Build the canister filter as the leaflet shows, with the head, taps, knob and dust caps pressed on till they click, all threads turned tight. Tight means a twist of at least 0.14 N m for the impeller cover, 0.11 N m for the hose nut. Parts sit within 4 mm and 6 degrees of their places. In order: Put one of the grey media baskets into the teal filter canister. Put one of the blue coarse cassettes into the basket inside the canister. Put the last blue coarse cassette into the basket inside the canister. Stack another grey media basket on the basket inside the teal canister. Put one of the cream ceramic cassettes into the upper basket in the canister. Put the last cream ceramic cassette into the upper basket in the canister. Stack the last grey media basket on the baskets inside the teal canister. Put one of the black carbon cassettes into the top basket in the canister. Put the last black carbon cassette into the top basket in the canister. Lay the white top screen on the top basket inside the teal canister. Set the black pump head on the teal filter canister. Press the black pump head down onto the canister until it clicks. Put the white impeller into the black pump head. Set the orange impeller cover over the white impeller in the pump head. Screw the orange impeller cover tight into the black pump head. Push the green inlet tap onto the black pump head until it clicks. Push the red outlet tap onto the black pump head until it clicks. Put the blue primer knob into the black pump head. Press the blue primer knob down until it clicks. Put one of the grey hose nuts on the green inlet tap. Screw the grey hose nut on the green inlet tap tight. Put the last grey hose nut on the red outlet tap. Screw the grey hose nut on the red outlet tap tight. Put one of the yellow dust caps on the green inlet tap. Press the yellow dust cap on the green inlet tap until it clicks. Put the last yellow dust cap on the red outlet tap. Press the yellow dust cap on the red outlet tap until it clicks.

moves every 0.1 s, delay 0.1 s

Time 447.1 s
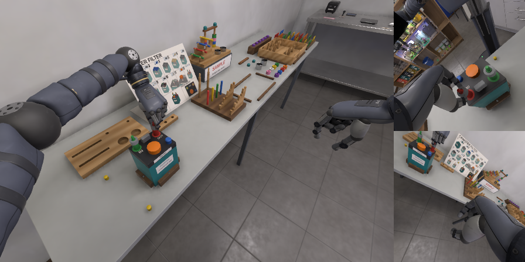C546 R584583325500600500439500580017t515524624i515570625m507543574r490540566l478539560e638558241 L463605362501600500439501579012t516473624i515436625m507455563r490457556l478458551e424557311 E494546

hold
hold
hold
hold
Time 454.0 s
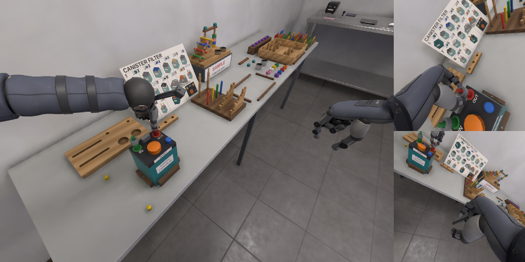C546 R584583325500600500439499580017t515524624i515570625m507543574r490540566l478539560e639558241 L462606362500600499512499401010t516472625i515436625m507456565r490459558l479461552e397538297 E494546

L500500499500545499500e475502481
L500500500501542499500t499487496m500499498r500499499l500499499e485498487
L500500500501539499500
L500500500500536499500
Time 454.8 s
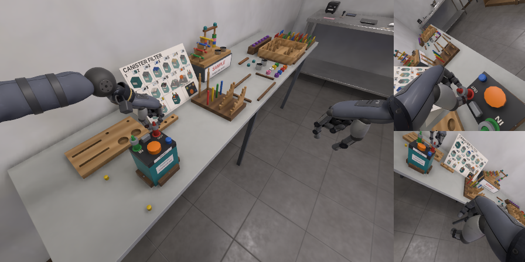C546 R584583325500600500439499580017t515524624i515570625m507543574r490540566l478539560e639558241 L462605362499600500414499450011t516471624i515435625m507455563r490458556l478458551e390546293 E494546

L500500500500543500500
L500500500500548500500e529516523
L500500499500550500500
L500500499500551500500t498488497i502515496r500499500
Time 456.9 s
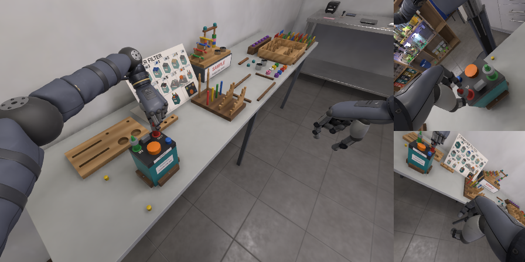C546 R584583325499600500439499580017t515524624i515570625m507543574r490540566l478539560e638558241 L462606362499600500425499566017t514476625i515432625m507455563r490457556l478458551e414555308 E494546

L499499500500448500500r501503505l501502505e446496474
L500499500501448499500m500500506r500501506l501501503
L500499499501448499500m500500502r500500504e459486473
L501500499500452499500m500500502r500499503l500500502
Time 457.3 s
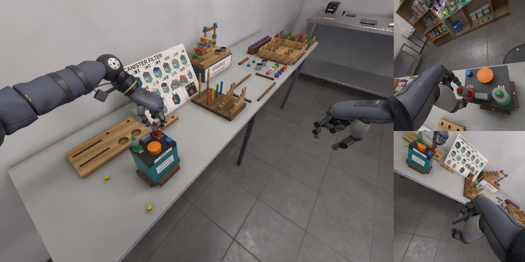C546 R584583325500600500439499580017t515524624i515570625m507543574r490540566l478539560e639558241 L462606363499600500400499494020t515477625i515429625m507456570r490460562l478460556e395552297 E494546

L501499500501458499500m500500502r500500502e482473483
L500500500501462499500r500500502
L500499500500464499500m500500502l500500502
L500499500500466500500m500500502r500500501
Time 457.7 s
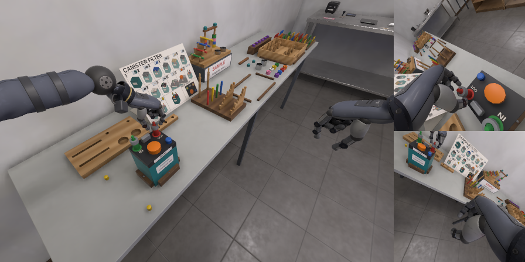C546 R584583325500600500439499580017t515524624i515570625m507543574r490540566l478539560e639558241 L462606362500600500422500437020t515477625i515429625m507456572r490460565l478460557e389540292 E494546

L500500500500467500500e506480500
L500500500499466500500e506492503
L500500501500464500500l501501501
L500500501500461500500
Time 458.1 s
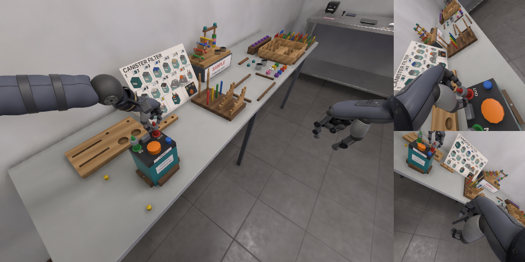C546 R584583325500600500439499580017t515524624i515570625m507543574r490540566l478539560e638558241 L462606362500600499463499407019t515477625i515429625m507456574r490460566l478460559e392534293 E494546

L500499501500456500500e523492515
L500499500500451500500
L500500500500448500500e538494522
L500500500500448500500
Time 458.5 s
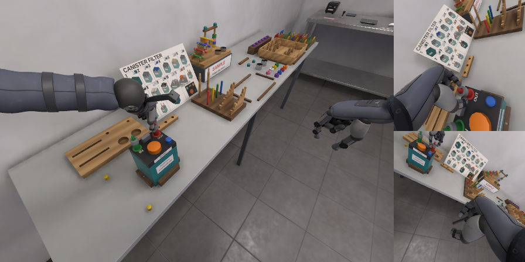C546 R584583325500600500439500580017t515524624i515570625m507543574r490540566l478539560e639558241 L462606362501600500529499404019t515477625i515429625m507456574r490460566l479461560e404531300 E494546

L500500500500448501500
L500501500499448501500e543506519
L500501500499448500500
L501500499499449500500
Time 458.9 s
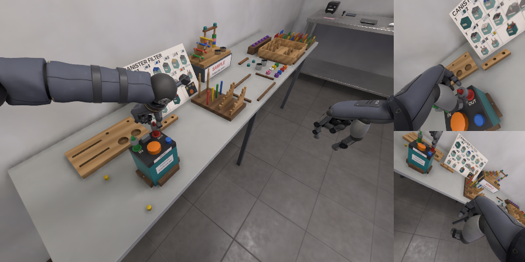C546 R584583325500600500439500580017t515524624i515570625m507543574r490540566l478539560e639558241 L462606363500600501588500453019t515477625i515429625m507456574r490460566l479461560e422534308 E494546

L501500499499458500500
L500500499500470500500e520508506
L499501499500484500500
hold
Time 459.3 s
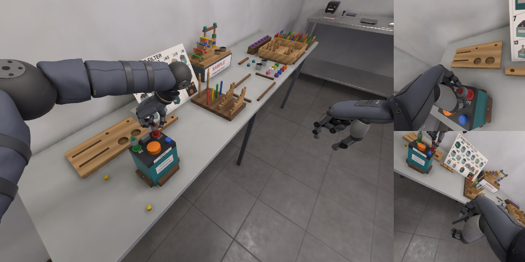C546 R584583325500600500439499580017t515524624i515570625m507543574r490540566l478539560e638558241 L462606362500600500600500507019t515477625i515429625m507456574r490460566l479461560e431539311 E494546

hold
hold
Lt500495500i500503500
Lt500494500i500505500
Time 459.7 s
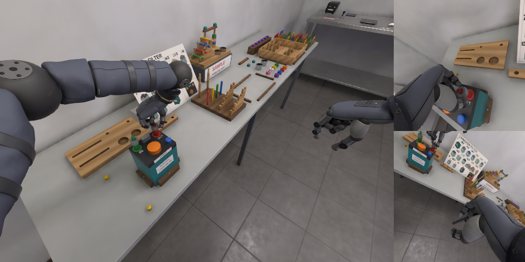C546 R584583325500600500439499580017t515524624i515570625m507543574r490540566l478539560e638558241 L462606362500600500600500508018t515476625i515430625m507456574r490460566l479461560e431539311 E494546

Lt500494500
Lt500494500i500505500
Lt500500499i500505500
Lt500497499i500502500
Lt501492498i501506498m500500499r500500499l500500499
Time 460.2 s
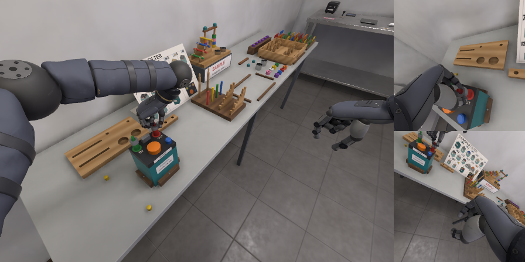C546 R584583325500600500439499580017t515524624i515570625m507543574r490540566l478539560e638558241 L462606362500600500600500508013t515473625i515435626m507456574r490460566l479461560e431539311 E494546

Lt501488497i502508497m500500497r500500497l500500497
L500499500500501500500t500492498i500505498l501500497
L500499500500509500500i500504499m500500497r500500497
L499499500500520500500i500505499m500500497r500500497l501499498
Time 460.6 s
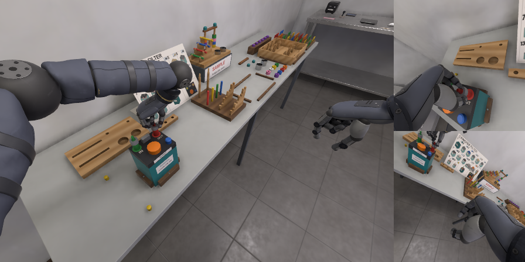C546 R584583325499600500439499580017t515524624i515570625m507543574r490540566l478539560e638558241 L462606362500600500600500503011t515472624i515434625m507456571r490460563l479461557e430538311 E494546

L499499499500534500500m500500497l500500498
L499499500500545500500e470485489
L499500500500551500500m500500497r500499498l500499498
L499500500500552500500t500492498i501507498e461489483
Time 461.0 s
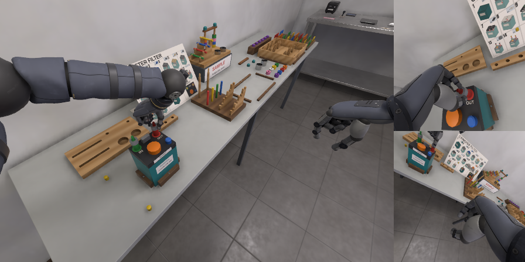C546 R584583325499600500439499580017t515524624i515570625m507543574r490540566l478539560e638558241 L462606362500600500582500443011t515472624i515435625m507456568r490460560l479461555e418533307 E494546

L499499500500552500500t500491498i501508498m500500497r500499498
L500500500500552499500t500489498i501509498r500499498l500499498e458498478
L500500500500551499500t501488497i502510497m500499498r499499498
L500499499500551499500t501487497i502511497r499499498e464505478
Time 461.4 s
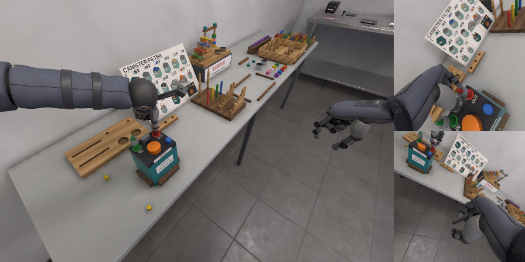C546 R584583325499600500439499580017t515524624i515570625m507543574r490540566l478539560e639558241 L462606362500600499519499402011t515471624i515435625m507456564r490458558l479459552e401532298 E494546

L500500500500546499500t500487496i502512496m500499498l500499499
L500500500500540499500i502513496r500499498e482500486
L500500500500537499500
L500499500501535499500
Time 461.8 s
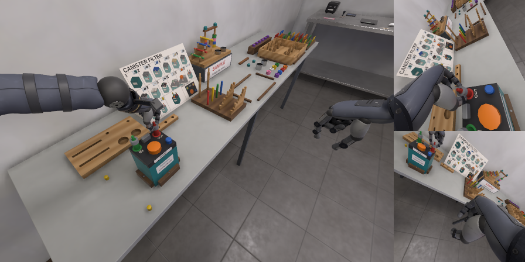C546 R584583325500600500439499580017t515524624i515570625m507543574r490540566l478539560e639558241 L462606362499600499456499410011t515470624i515435625m507455563r490457556l478458551e392533292 E494546

L500499500500532499500e493512498
L500499500500532500500t501494499i501507499
L500499500500534500500t501495499i501506499m500501501r500500501l500501500
L500499500500536500500m499501502l501501501
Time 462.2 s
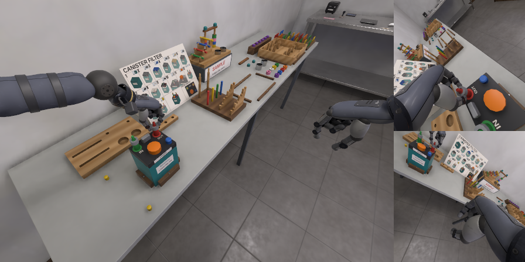C546 R584583325500600500439499580017t515524624i515570625m507543574r490540566l478539560e639558241 L462606362500600499419499442012t515471624i515434625m507455563r490457556l478458551e390542292 E494546

L500500500500538500500r500500502e510525512
L501500500500544500500m500500502l501501502
L501500499500550500500e530517522
L500500499500552500500
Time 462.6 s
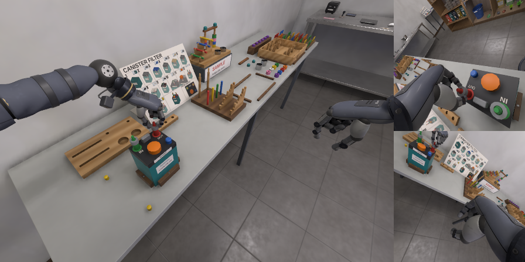C546 R584583325500600500439499580017t515524624i515570625m507543574r490540566l478539560e639558241 L462606362500600500400500503011t515471624i515434625m507456565r490457558l479459553e398552300 E494546

L500500499500552500500
L500500499500552500500t500493498i501507498e554503526
L500500499500551500500t500491498i501509498m500500499r500500499l500499499
L500499499500541501500t500490498i501509498
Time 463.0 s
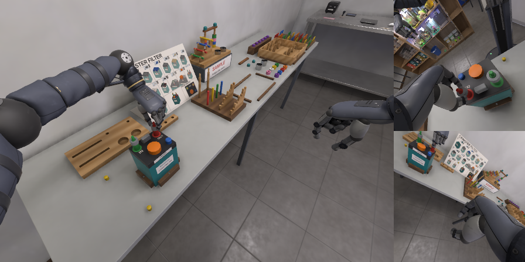C546 R584583325500600500439500580017t515524624i515570625m507543574r490540566l478539560e639558241 L462607362501600500430501572011t515472624i515435625m507456565r490457558l479459553e420554310 E494546

L500499499500529501500t500488497i501510497m500500498r500500498l500499498
L500499499501516502500t501486496i502511497
Lt501485496m500499499r500499499
hold
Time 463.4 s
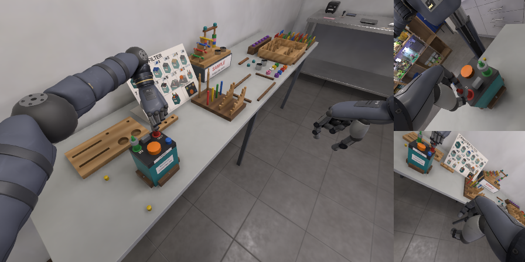C546 R584583325500600500439500580017t515524624i515570625m507543574r490540566l478539560e639558241 L463607362501600500452501588011t515472625i516436625m507455563r490457556l478458551e430554312 E494546

L499499500500500501500t501486496
hold
hold
Lt500491498i500507498
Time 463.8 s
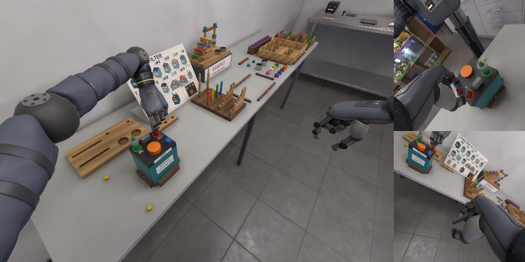C546 R584583325500600500439500580017t515524624i515570625m507543574r490540566l478539560e638558241 L462607362500600499452501588011t515472624i516436625m507455563r490457556l478458551e431554313 E494546

L499499500501499501500t500497499i500502499
L500499500501494501500t500501500i500499500
L500499500500486500500t501502500i501498500
L499500500500470500500t500503500i500497500e463498492
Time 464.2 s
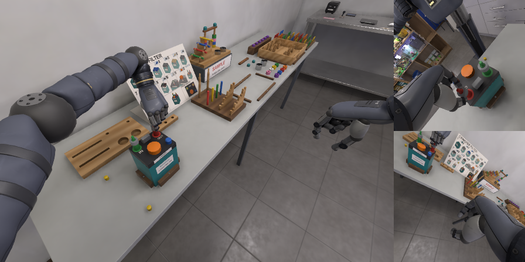C546 R584583325499600500439499580017t515524624i515570625m507543574r490540566l478539560e638558241 L462606362499600500444500583014t515473625i516434625m507455563r490457556l478458551e427554312 E494546

L499500500501456500500t500504500i500496500
L498500499500451500500m500500501r500501501l500500501e441497478
L499500499500449499500m500501505r500502503l500501501
L500500500501449499500m500500506r500503504l501502505e451492472
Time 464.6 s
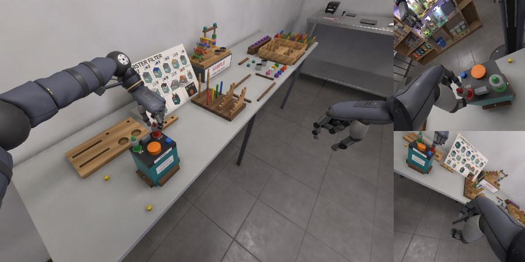C546 R584584325500600500439499580017t515524624i515570625m507543574r490540566l478539560e639558241 L462607362498600500404499527019t515477625i516430625m507455565r490458557l478459552e405554304 E494546

L501499500501449499500m499500506r500502506l500501503
L500499500500452499500i499499500m499500505l501502504e469481476
L500499500500455499500m500501505r500500504l501502503
L500500500500459500500m500500502r500500502e491466487
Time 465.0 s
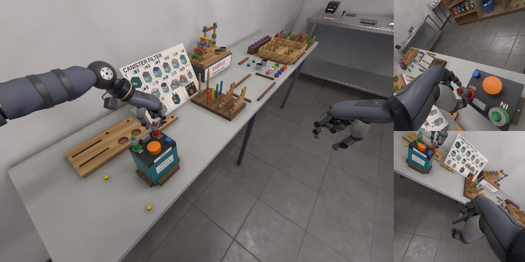C546 R584583325500600500439499580017t515524624i515570625m507543574r490540566l478539560e639558241 L462606363499600499410499456020t515477625i515429625m506456572r490460563l479461557e391545294 E494546

L500500500501465499500m500500502r500500502l500500502
L501500500501469499500m500500501r500500502e507464496
L501500499500470500500e511470499
L500499500499473500500l500499501e507487501
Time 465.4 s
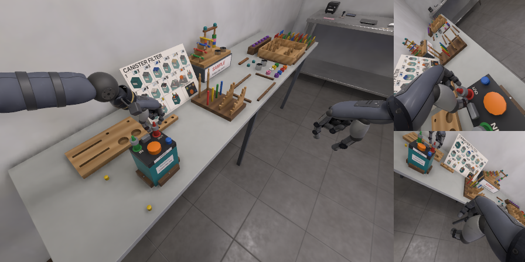C546 R584583325500600500439500580017t515524624i515570625m507543574r490540566l478539560e639558241 L462606362500600500441500419020t515477625i515429625m506456573r490460566l479461559e393530292 E494546

L500500500500479500500m500500501e502501502
L499500501500489500500
hold
hold
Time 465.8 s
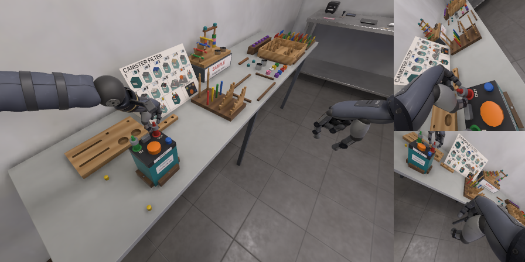C546 R584583325500600500439499580017t515524624i515570625m507543574r490540566l478539560e639558241 L462606362500600499458500409019t515477625i515429625m506456574r490460566l479461559e393530292 E494546

hold
Lt500494500i500505500
hold
Li500505500
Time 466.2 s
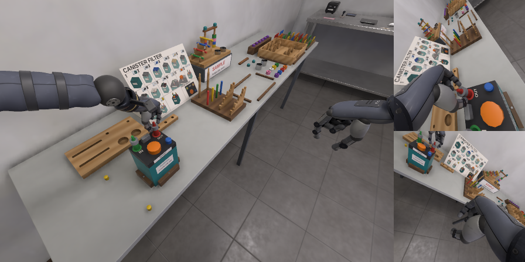C546 R584583325500600500439499580017t515524624i515570625m507543574r490540566l478539560e638558241 L462606362500600499458499409014t515474625i515432625m506456574r490460566l479461559e393530292 E494546

Lt500500499i500505500
Lt500499500i500501500
Lt501486496i502513496m500500499r500500499l500500499
Lt502472490i504525490m500500497r500500497l500500497
Lt504466486i506531486l501500497
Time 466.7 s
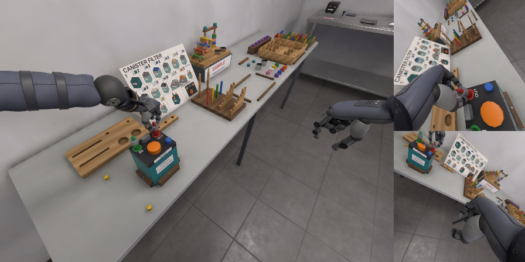C546 R584583325500600500439499580017t515524624i515570625m507543574r490540566l478539560e638558241 L462606362500600499458499409011t515472624i515435625m506456574r490460566l479461559e393530292 E494546

L500499500500505500500m500500497r500500497
L500499500500514500500m500500497r500500497l501499498
L500499500500523499500t503467486i506531486m500500497l500500498
L500499500501528499500m500500497r500500497l500500498e489528499
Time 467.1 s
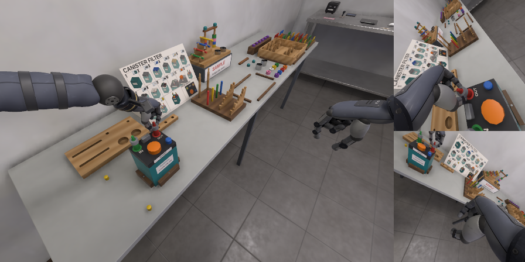C546 R584583325500600500439499580017t515524624i515570625m507543574r490540566l478539560e638558241 L462606362500600499445499416009t515470624i515436625m507456570r490460562l479460556e391534292 E494546

L500499500501531500500t504466485i506532485m500500497r500500497l500500498e491539502
L500499500500533500500t504465484m500500497l500499498e497543505
L500500500500538500500i506533484m500500497r500499497l500499498e505547510
L500500500500543500500t505464484i506534483m500500497l500499498
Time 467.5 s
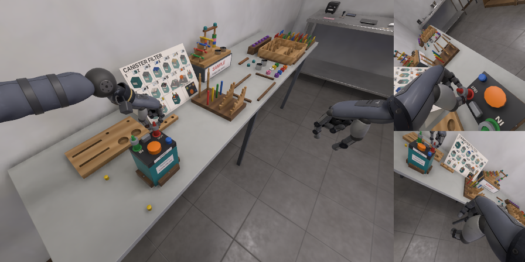C546 R584582325500600500439499580017t515524624i515570625m507543574r490540566l478539560e639558241 L462606362500600499413500450009t515470624i516436625m507456566r491460559l479460553e390551294 E494546

L500500500500547500500t505464483
L500500500501550500500m500499498r499499499l500499499
L500499500501547500500
L501499500500540500500
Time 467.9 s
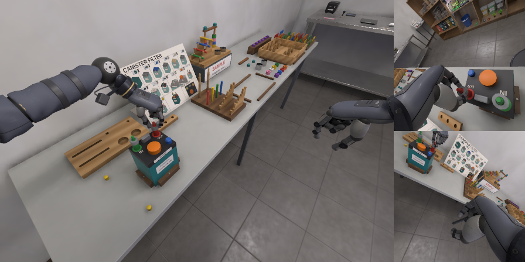C546 R584583325500600500439500580017t515524624i515570625m507543574r490540566l478539560e639558241 L462606363500600500402500518009t519470624i515436625m507455563r490459557l478459551e404559303 E494546

L501499499500533501500t499464483r500498499e537494518
L500499498500528501500
L500499497501522501500
L500499499501517501500t498466484i507535482
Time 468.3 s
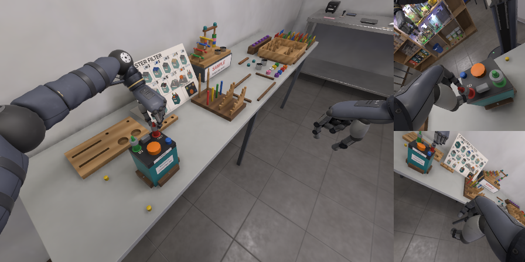C546 R584583325500600500439500580017t515524624i515570625m507543574r490540566l478539560e638558241 L463607363501600500420501561008t520469623i515436625m507455563r490457556l478458551e418558309 E494546

L500499500500511501500
L500499499
Lt495466484
hold
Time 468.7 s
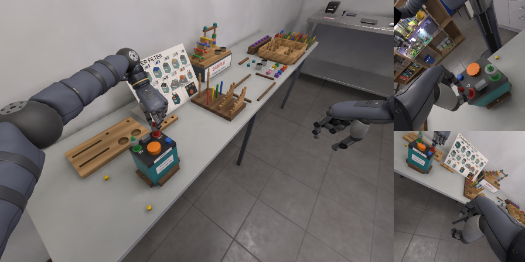C546 R584583325500600500439500580017t515524624i515570625m507543574r490540566l478539560e638558241 L463606363500600500429500570008t522469623i515437625m507455563r490457556l478458551e421557310 E494546

hold
L500499499500504501500t494466484i507535482
L500499499500508501500
L500499499500510500500
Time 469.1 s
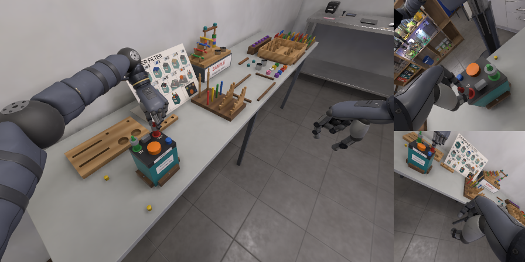C546 R584583325500600500439500580017t515524624i515570625m507543574r490540566l478539560e639558241 L463607363500600500433500574008t522469623i515437625m507455563r490457556l478458551e424557311 E494546

L500499499501509500500t493466484
L500499499501506500500
hold
Lt491466484i507536481
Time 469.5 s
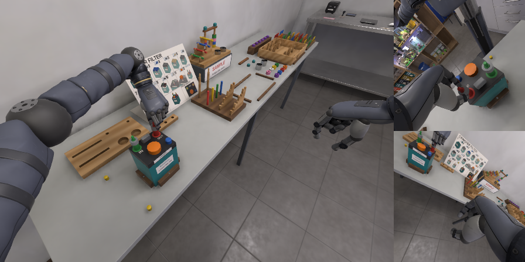C546 R584583325500600500439499580017t515524624i515570625m507543574r490540566l478539560e639558241 L463606363500600500439500579008t522469623i515436625m507455563r490457556l478458551e426557312 E494546

hold
L500499499500501501500t492470487i506531485
Lt495487496i502514495e502495502
L500499500t500501500i500499500
Lt500502500i500498500
Lt499503500i500497500
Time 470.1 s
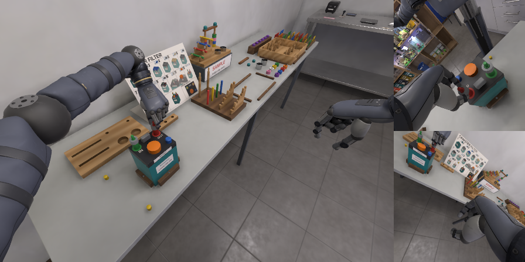C546 R584582325500600500439499580017t515524624i515570625m507543574r490540566l478539560e638558241 L463605363500600500439500579010t523470624i515435625m507455563r490457556l478458551e427555312 E494546

L500497499500495500500t499503500i500497500
L500493500500488500500t497506500i500495500m500501504r500501504l500502502
L499490500500481499500t494506500i500497500m500501506l501503503
L499487499500475499500t494504500m500500506r500502507l500502505
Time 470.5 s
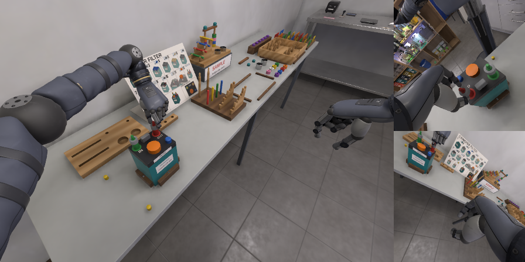C546 R584582325499600500439499580017t515524624i515570625m507543574r490540566l478539560e638558241 L463603363500600500430500571017t521475624i515430625m507456565r490458558l478459552e420554310 E494546

L499485499500472500500t496501500m499500506
L499485500500472500500m499500505r500499503l500500503e468493487
L500485500500471500500t499499501m500500502r500500502e469490485
L500485500500471500500m500500502r500500502l501500502
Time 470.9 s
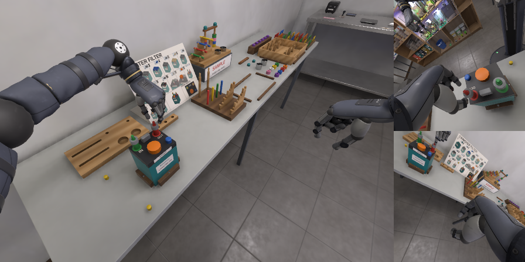C546 R584583325500600500439499580017t515524624i515570625m507543574r490540566l478539560e639558241 L463598363500600500407500537020t516478624i515429625m506456572r490458563l478461557e406552305 E494546

L499486499500471500500m500500502
L496488498501471499500l500500502
L483500491500474499500r500501501
L468514483500477500500l500500501e459502467
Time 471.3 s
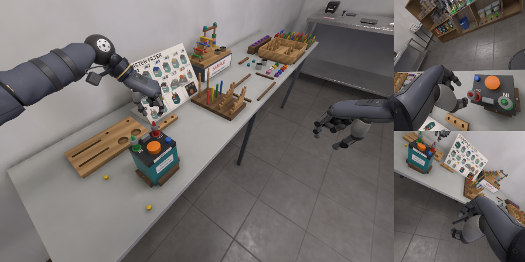C546 R584583325499600500439499580017t515524624i515570625m507543574r490540566l478539560e638558241 L461592362500600501400500494019t515477625i515429625m506456574r490459565l479461559e393549296 E494546

L460523480500479500500e458503461
L458525479500481499500e463506461
L458525479499482499500e468508461
L459525479499482500500e472508461
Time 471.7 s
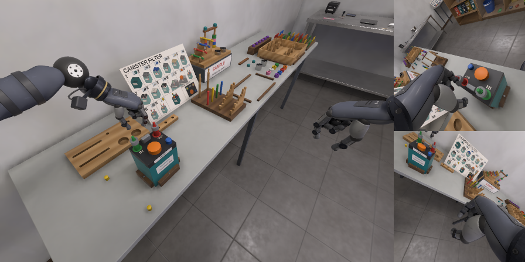C546 R584583325500600500439500580017t515524624i515570625m507543574r490540566l478539560e639558241 L445603354500600500407500464019t515477625i515429625m506456574r490460566l479461559e377552279 E494546

L460525479500482500500e475506459
L459525479500482500500e479505460
L459527479500483500500e483505462
L461529481500483500500
